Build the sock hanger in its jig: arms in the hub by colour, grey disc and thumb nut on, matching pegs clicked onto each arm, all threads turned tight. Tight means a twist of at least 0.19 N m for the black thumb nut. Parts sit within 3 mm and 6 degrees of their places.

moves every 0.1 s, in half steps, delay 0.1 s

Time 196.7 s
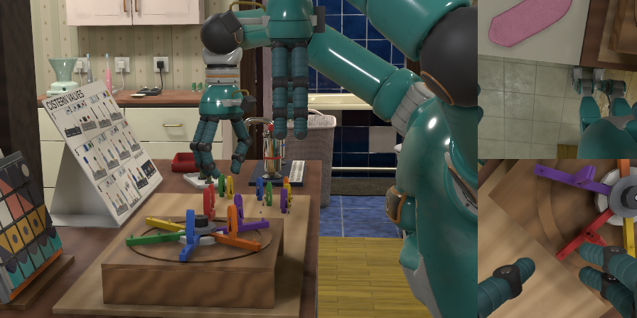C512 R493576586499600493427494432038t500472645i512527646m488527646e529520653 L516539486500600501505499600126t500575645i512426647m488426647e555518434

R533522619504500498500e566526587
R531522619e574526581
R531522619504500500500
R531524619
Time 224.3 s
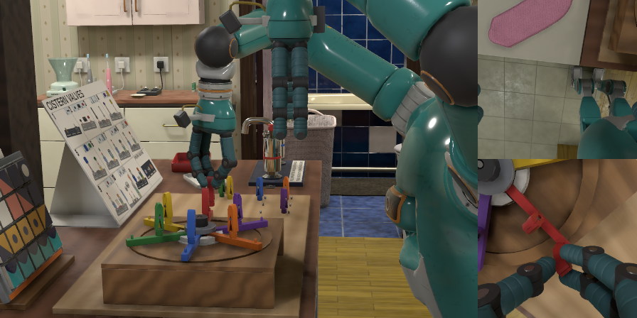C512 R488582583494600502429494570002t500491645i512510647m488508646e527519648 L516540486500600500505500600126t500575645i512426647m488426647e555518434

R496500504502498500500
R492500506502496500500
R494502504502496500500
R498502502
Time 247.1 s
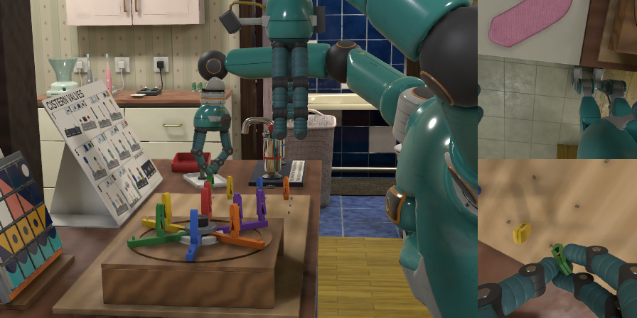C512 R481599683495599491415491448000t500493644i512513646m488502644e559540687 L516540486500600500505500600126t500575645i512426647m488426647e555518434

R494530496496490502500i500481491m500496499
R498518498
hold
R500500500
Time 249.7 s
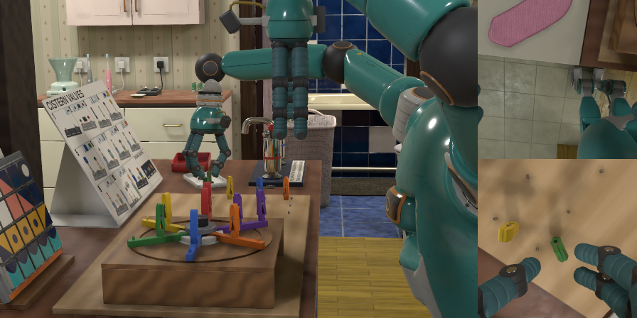C512 R479600682494599487421487441029t500477645i512523646m488522646e558540687 L516540486500600500505500600126t500575645i512426647m488426647e555518434

R498488494514512493500
R498486494514514491500
R498488494512514493500
R498492496510510496500
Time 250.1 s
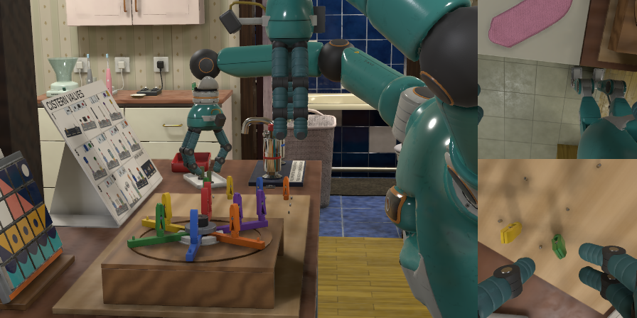C512 R479597681498600496415497447038t500472645i512527646m488527646e555538685 L516540486500600500505500600126t500575645i512426647m488426647e555518434

R500496498506506498500
R500498500502502498500
R500500500
hold
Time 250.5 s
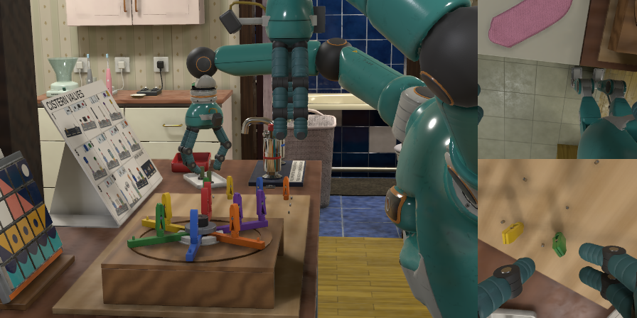C512 R478596681500600500413500451038t500472645i512527646m488527646e554538684 L516540486500600500505500600126t500575645i512426647m488426647e555518434

hold
hold
R502510500500506500500t500504500i500495500m500496500
R504522498500512500500
R504528498500514500500t500504500m500496500
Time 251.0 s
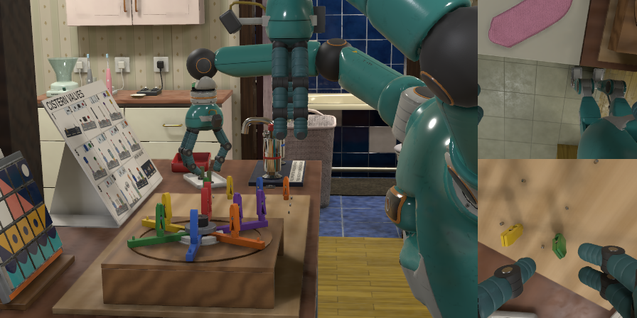C512 R479598680500600500412500453034t500474645i512525646m488525646e554538684 L516540486500600500505500600126t500575645i512426647m488426647e555518434

R502528498500514500500t500504500i500495500m500496500
R502524498t500504500i500495500m500496500
R502518500t500504500m500496500
R500510500t500504500i500495500m500496500
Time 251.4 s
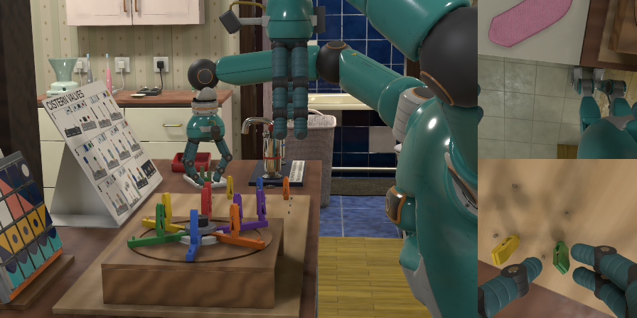C512 R479603680500600500408500460024t500479645i512519646m488520646e554539685 L516540486500600500505500600126t500575645i512426647m488426647e555518434

Rt500504500i500495500m500496500
R500502500t500504500i500495500m500496500
Rt500504500i500495500m500496500
Rt500504500i500495500m500496500
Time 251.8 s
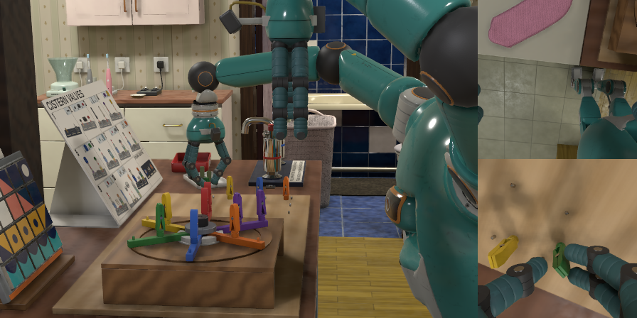C512 R479604680500600500408500460014t500483645i512514646m488516646e554540685 L516540486500600501505500600126t500575645i512426647m488426647e555518434

Rt500504500i500495500m500496500
Rt500504500i500495500m500496500
Rt500504500i500495500m500496500
Rt500499500i500495500m500495500
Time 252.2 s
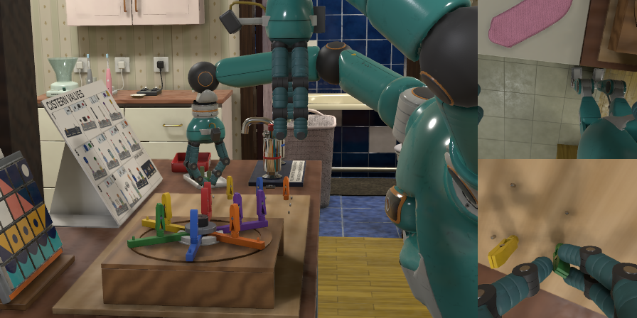C512 R479604680500600500408500460005t500488645i512508647m488512647e554540685 L516540486500600500505500600126t500575645i512426647m488426647e555518434

Rt500503499i500497499m500498499
R500494500t500511495i500493496m500493497
R500486500t500519491i500489494m500489494
R500472500t500518491i500489494m500487494
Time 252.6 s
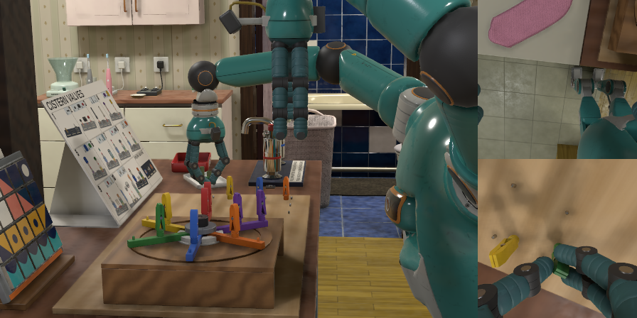C512 R479603680500600500408500460001t500490645i512505646m488510646e554540685 L516540486500600500505500600126t500575645i512426647m488426647e555518434

R500462500m500484493
R500462500i500494498m500482492
R498468500i500495498
R498480500
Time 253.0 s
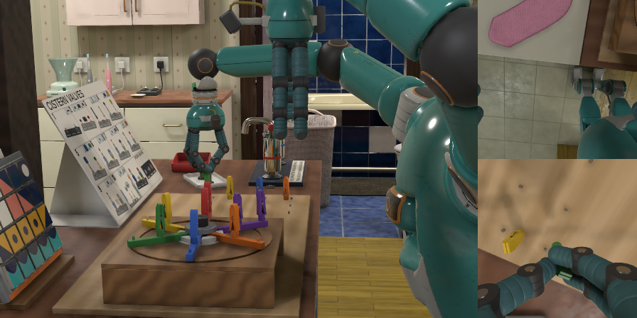C512 R479596680500600500408500460000t500492644i512501644m488512647e554538685 L516540486500600500505500600126t500575645i512426647m488426647e555518434

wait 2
R500500500i500496498m500481491
R500504500
R502524498500500504500
R504544498498500508500
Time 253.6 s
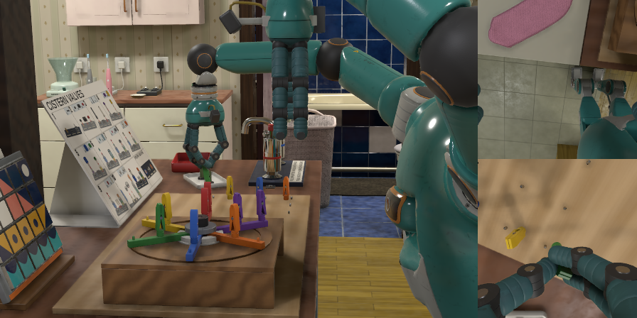C512 R479595680500600500408500460000t500492644i512501644m488512647e554538685 L516540486500600500505500600126t500575645i512426647m488426647e555518434

R504548500
R502540500498500504500e506502504
R500524500
hold
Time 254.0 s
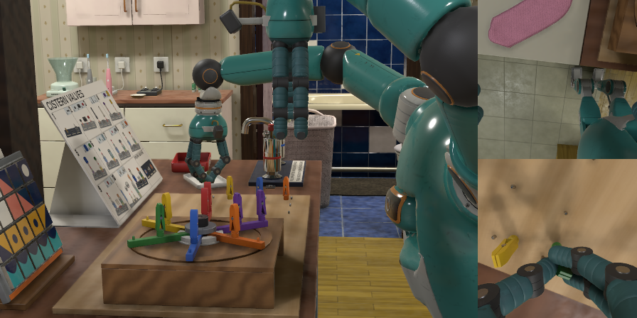C512 R480604680496600499408496460000t500492644i512501644m488512647e557540686 L516539486500600500505500600126t500575645i512426647m488426647e555518434

Ri500497499m500480490
hold
R500502500t500511495i500498499m500485493
R500506500t500504498i500499499m500495498
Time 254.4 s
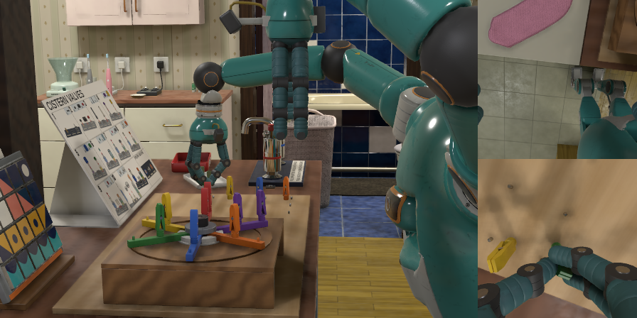C512 R479605680495600499409495460000t500492644i512501644m488511646e557539686 L516540486500600500505500600126t500575645i512426647m488426647e555518434

R500510500t500499500i500501500m500501500
R500512500t500498500i500502500m500502500
Rt500497500i500504500m500503500
Rt500496500i500505500m500503500
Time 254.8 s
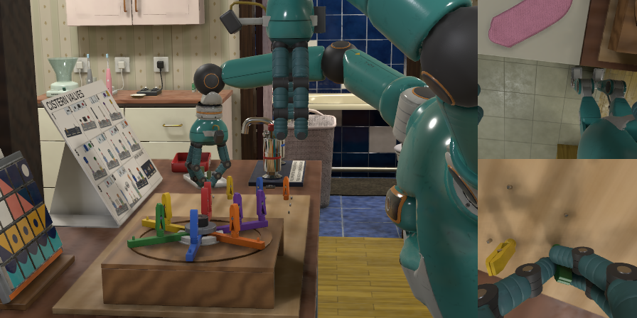C512 R480606680495600499408495460000t500490644i512502644m488514647e557540686 L516540486500600501505500600126t500575645i512426647m488426647e555518434

R500496500t500486501i500517502m500511500
R500486500t500488501i500517502m500508500
R500474500i500514502m500505500
R500468500t500497501
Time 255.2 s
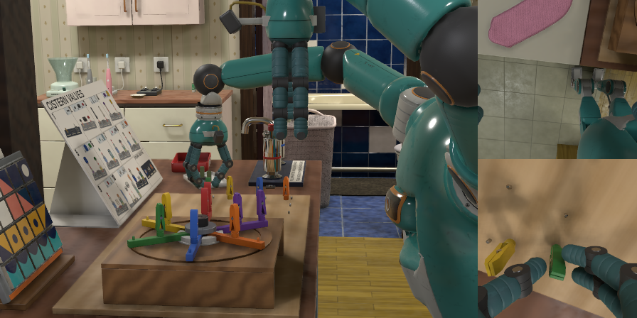C512 R479605680495600499409495460022t500479645i512515645m488522647e557540686 L516540486500600501505500600126t500575645i512426647m488426647e555518434

R500470500i500504501
R500482500
R500494500
hold
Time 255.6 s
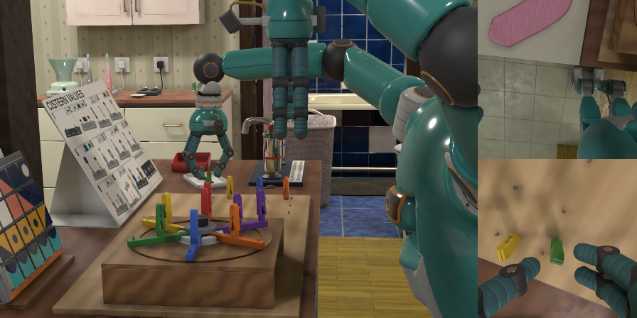C512 R480599680495600499408495460029t500476646i512522647m488523647e557538686 L516540486500600501505500600126t500575645i512426647m488426647e555518434

R500500500
hold
hold
hold
R498498502500484498500t500499500i500501500m500501500
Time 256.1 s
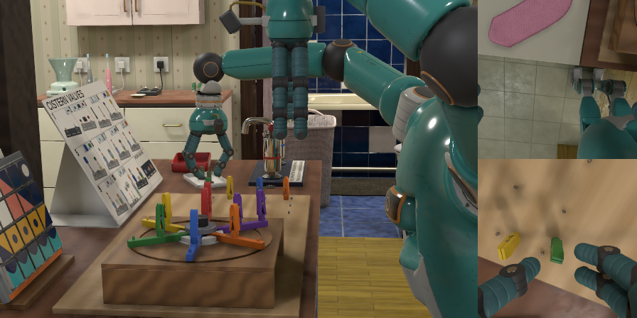C512 R480599680495600499408495460029t500476646i512523647m488523647e557538686 L516540486500600500505500600126t500575645i512426647m488426647e555518434

R498494502502468496500t500495500i500504500m500504500
R496490502502454496500i500504500
R494488504502446496500t500497500
R494490504502452496500
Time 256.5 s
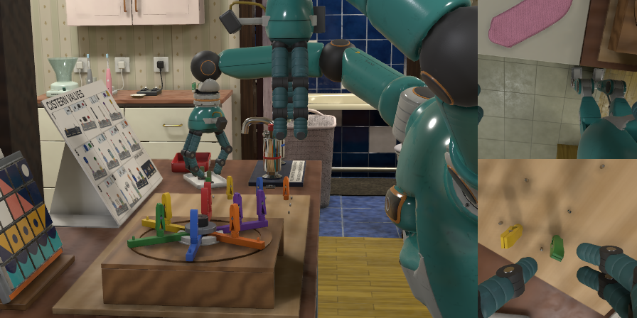C512 R479598680498600499419498442036t500473646i512525647m488525647e556539685 L516540486500600500505500600126t500575645i512426647m488426647e555518434

R496494504502464498500m500501500
R498496502502480498500
hold
R500500500500498500500
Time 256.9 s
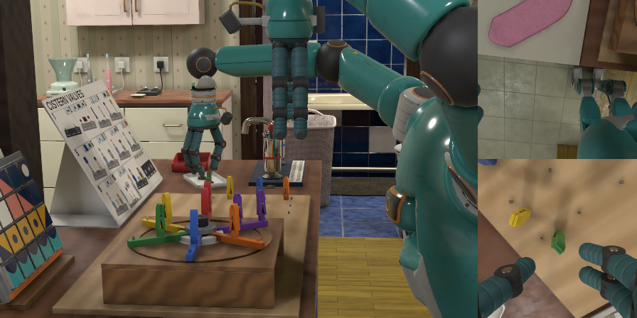C512 R478596681500600500437500422038t500472646i512527647m488527647e554539685 L516540486500600500505500600126t500575645i512426647m488426647e555518434

R500500500
hold
R500502500t500505500i500495500m500495500
R502510500500498500500i500494500
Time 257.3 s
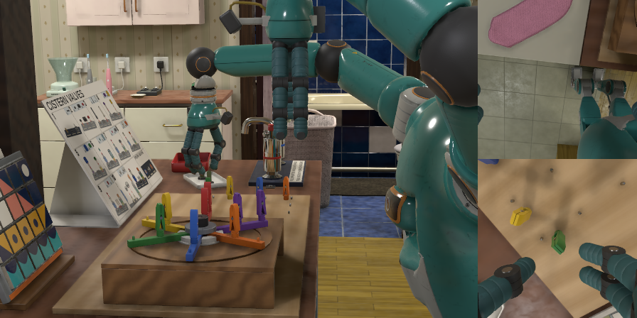C512 R478596681500600500438500421038t500472646i512527647m488527647e553539685 L516540486500600500505500600126t500575645i512426647m488426647e555518434

R506520498500494500500t500505500m500494500
R508528498500490500500t500505500i500494500m500494500
R508530500500492500500t500505500i500494500m500494500e506502504
R504524500500496500500t500505500i500494500m500494500e504500502
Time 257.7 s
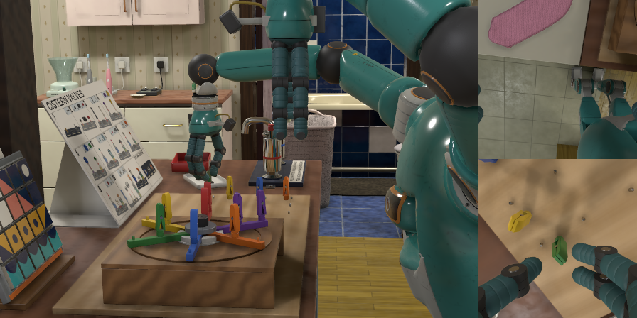C512 R480601681500600500442500418024t500479646i512520647m488520647e554540685 L516540486500600500505500600126t500575645i512426647m488426647e555518434

R500516500t500505500i500494500m500494500e500500500
R500510500t500505500i500494500m500494500
R500504500t500505500i500494500m500494500
Rt500505500i500494500m500494500
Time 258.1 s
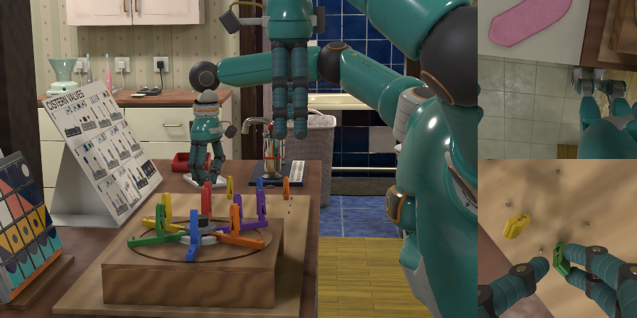C512 R480604681500600500443500418011t500485646i512513647m488513647e555540685 L516540486500600500505500600126t500575645i512426647m488426647e555518434

Rt500505500i500494500m500494500
Rt500501500i500499500m500494500
Rt500505498i500495498m500496498
R500502500t500512494i500490495m500492495
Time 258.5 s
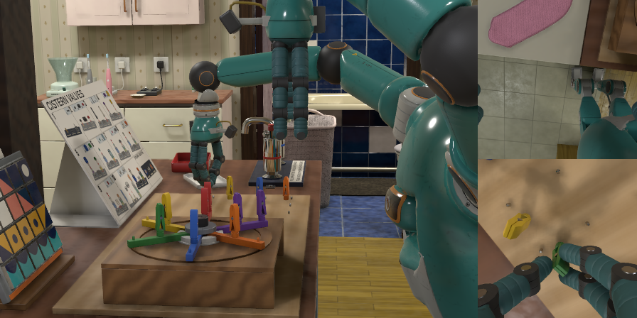C512 R480604681500600500443500418005t500487646i512510648m488508648e555540685 L516540486500600501505500600126t500575645i512426647m488426647e556518434

R500500500t500515493i500488495m500491495
R500494500i500489495
R500486500i500488495
R500474500
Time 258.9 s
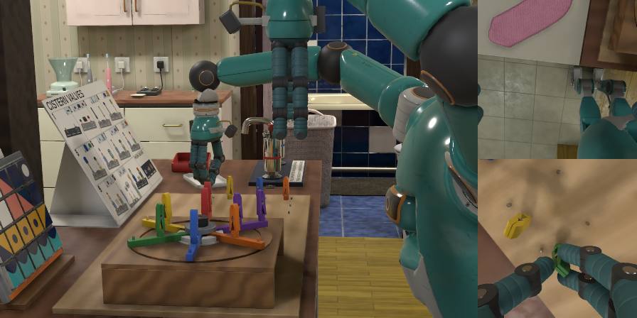C512 R480603681500600500443500418002t500489645i512509647m488507646e555540685 L516540486500600500505500600126t500575645i512426647m488426647e555518434

R500464500
R500460500
R500464500
R500480500
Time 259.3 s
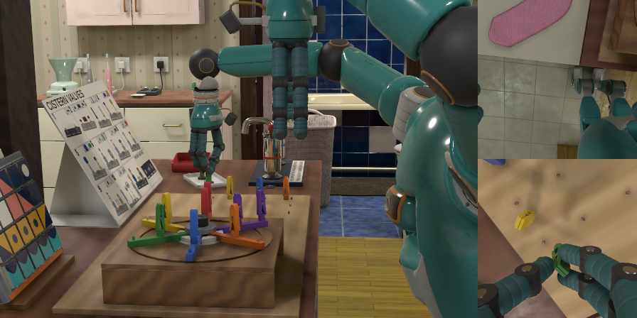C512 R480596681500600500443500418002t500489645i512509647m488507646e555538685 L516540486500600500505500600126t500575645i512426647m488426647e556518434

hold
hold
R495488474500506500500
R492476446500514500500
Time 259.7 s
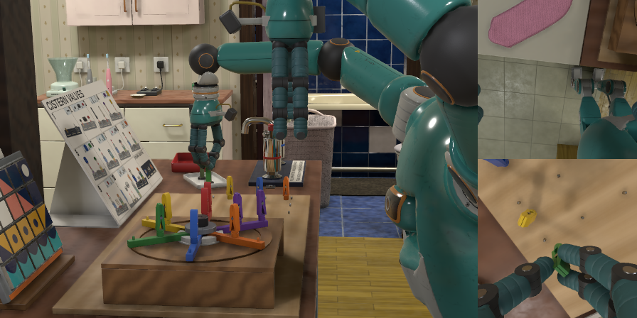C512 R480594680500600500442500418002t500489645i512509647m488507646e555538685 L516540486500600500505500600126t500575645i512426647m488426647e555518434

R486470417500522500500
R483472397498526500500e469478475
R481474385498530500500
R481476383498532500500
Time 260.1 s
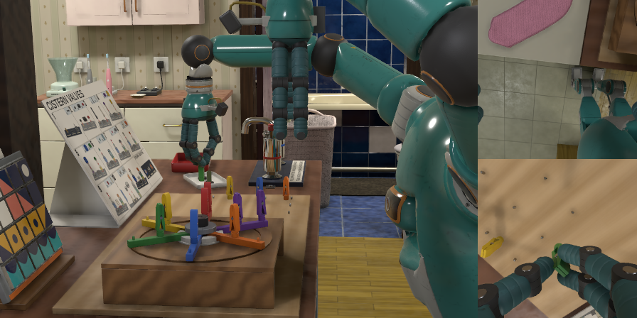C512 R477588661500600499430499429002t500489645i512509647m488507646e551535682 L516540486500600500505500600126t500575645i512426647m488426647e555518434

R483478383498530500500
R481478383498530500500
R481480383500532500500e452476448
R481482383500532500500e449474440
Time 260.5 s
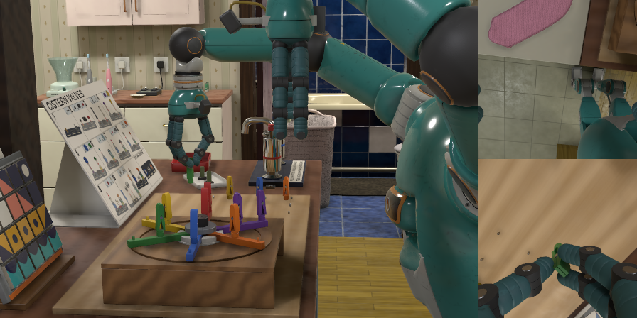C512 R473583636500600499415499447002t500489645i512509647m488507646e541531674 L516540486500600500505500600126t500575645i512426647m488426647e555518434

R481482383498530500500e453478438
R483484383498530500500e451484432
R483484383498532500500e455482426
R481486381498532502500
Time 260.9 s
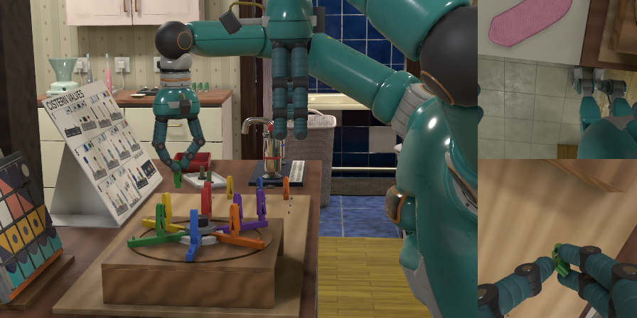C512 R469580610500600498405499467002t500489645i512509647m488507646e530527660 L516540486500600500505500600126t500575645i512426647m488426647e555518434

R481488383498530502500
R481488383498530502500
R481488381498532502500e470486401
R481490379498532502500
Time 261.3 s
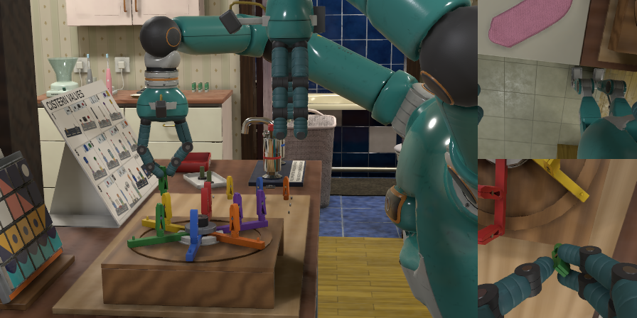C512 R465577585499600497401498490002t500489645i512509647m488507646e520524641 L516540486500600500505500600126t500575645i512426647m488426647e555518434

R483494381500530502500
R483500383500530502500t500514493i500487494
R481504385498530502500t500513494m500492497
R483512393498528502500t500514493m500491496e497522384
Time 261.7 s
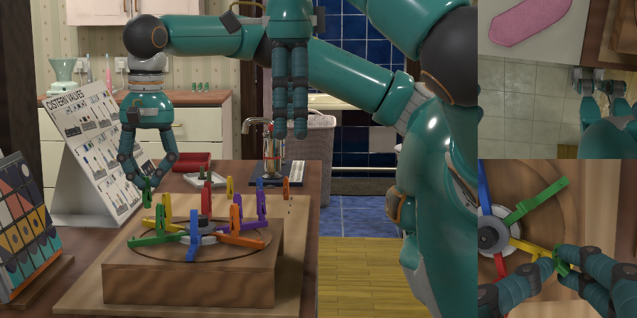C512 R461576559498600497401498513002t500489645i512509647m488507646e515524617 L516540486500600500505500600126t500575645i512426647m488426647e555518434

R489524422500520502500t500516492i500486493m500490495e502522414
R492528454500512502500t500514493i500487494m500491496
R495520482t500513495m500492497
R498508496498502502500
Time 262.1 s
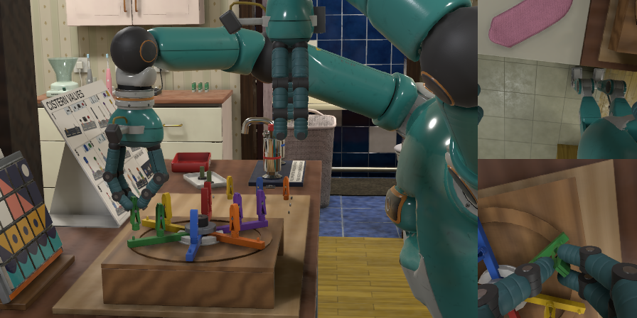C512 R459581544497600498404498526002t500489645i512508647m488507646e515529598 L516540486500600500505500600126t500575645i512426647m488426647e555518434

Rt500513494
hold
hold
R500500500502502500500
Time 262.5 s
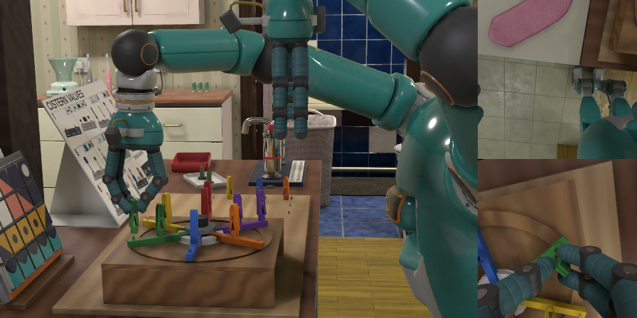C512 R459582544496600497404497527002t500489645i512508647m488508647e514530598 L516540486500600500505500600126t500575645i512426647m488426647e555518434

R498500502504504498500
R498502502
hold
R500506500
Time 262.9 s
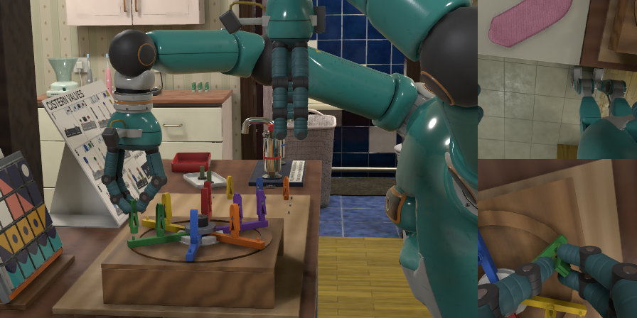C512 R459582544497600499404497529002t500489645i512508647m488508647e515530596 L516540486500600501505499600126t500575645i512426647m488426647e555518434

R500508500
R500510500
R500510500
R500512500
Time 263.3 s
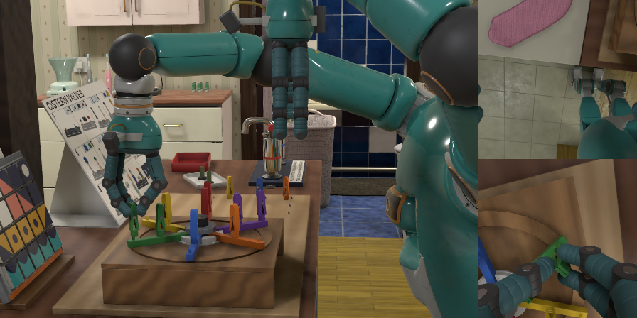C512 R459583544497600499404497529002t500489645i512508647m488508647e514531597 L516540486500600500505500600126t500575645i512426647m488426647e555518434

R498516500t500515493i500486494m500490496
R498522502t500517492i500485493m500488495
R498526502t500518491i500484492m500487494
R498522502
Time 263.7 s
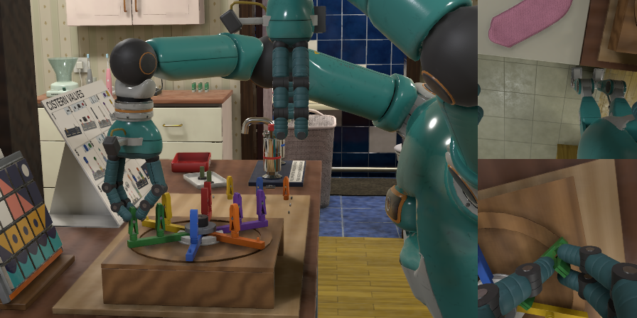C512 R459585544496600498404497529001t500490645i512508646m488507646e514532598 L516540486500600500505500600126t500575645i512426647m488426647e555518434

hold
R498514500
R500506500i500485493m500487493
R500502500
R500500500
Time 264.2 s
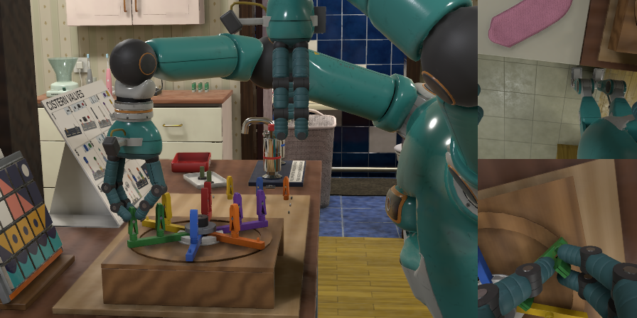C512 R459585544497600498404497529001t500490645i512509646m488507646e514532598 L516540486500600500505500600126t500575645i512426647m488426647e555518434

hold
hold
R500506500t500509496i500492497m500493497
R500510500t500499500i500499500m500499500
R500512502t500498500i500501500m500501500
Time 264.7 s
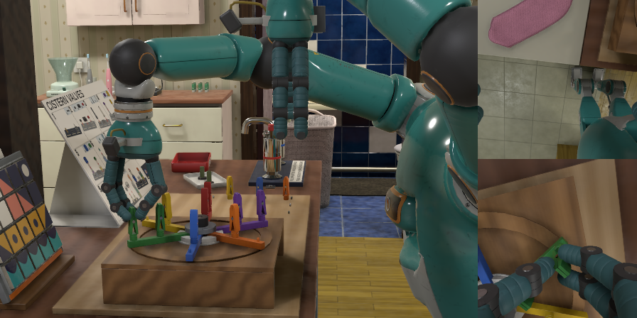C512 R459585544497600499404497529002t500490645i512509646m488507646e514532597 L516539486500600501505500600126t500575645i512426647m488426647e555518434

Rt500498500i500503500m500503500
R500506500t500497500i500504500m500504500
R500494500t500492500i500508500m500510500
R502468500t500483500i500516500m500517500
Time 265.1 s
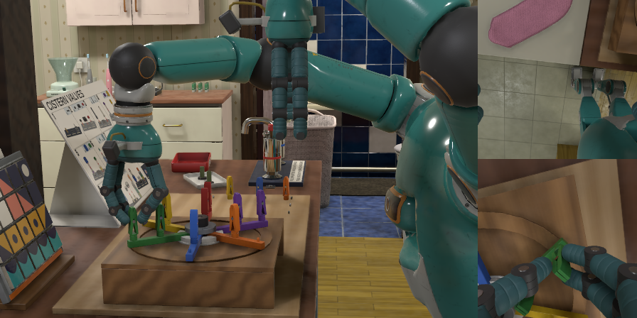C512 R459586544497600499404497528009t500486645i512513647m488511646e513532598 L516540486500600500505500600126t500575645i512426647m488426647e555518434

R502444502t500487500i500513500
R505448518e510468508
R510466542
R517484577500498500500
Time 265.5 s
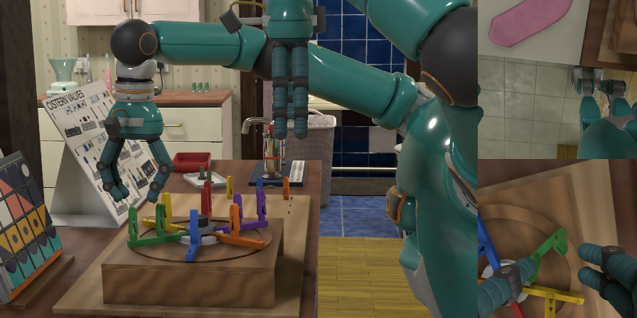C512 R459577547497600499404497528037t500472645i512526647m488526646e515528598 L516540486500600501505499600126t500575645i512426647m488426647e555518434

R525498605
R529504619500498498500e514476632
R531508619e523482623
R531512619502498498500e529490615
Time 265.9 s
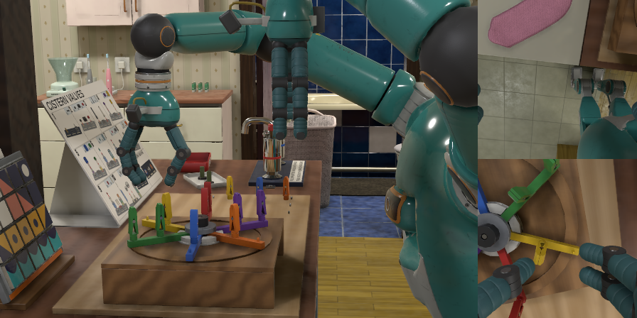C512 R465576569497600499404497527038t500472645i512527647m488527646e517522622 L516540486500600501505499600126t500575645i512426647m488426647e555518434

R529514619502498498500e535498609
R529516621500498496500e539506604
R529514621500498496500e544508598
R531516619e550510592
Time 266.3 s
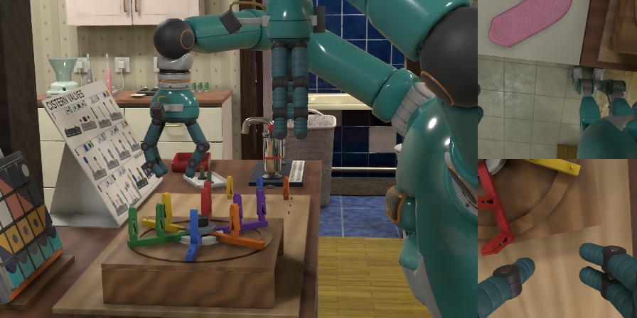C512 R471579595498600499403498526038t500472645i512527647m488527646e524521646 L516539486500600501505499600126t500575645i512426647m488426647e555518434

R531518617502498498500
R529518619
R529520619500498498500
R529518619500498498500e563520567
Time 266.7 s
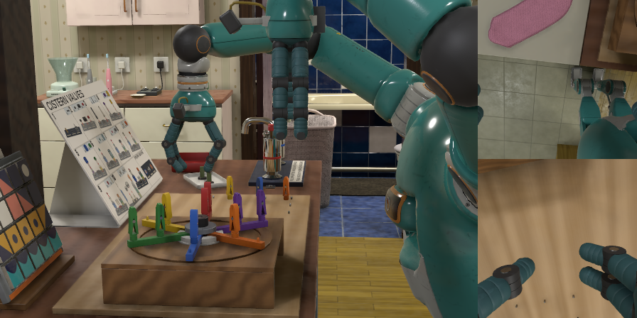C512 R478583621498600499403498525038t500472645i512527647m488527646e536524666 L516540486500600501505499600126t500575645i512426647m488426647e556518434

R529520619e563518557
R529520617502498498500
R529522617502496498500
R529522617
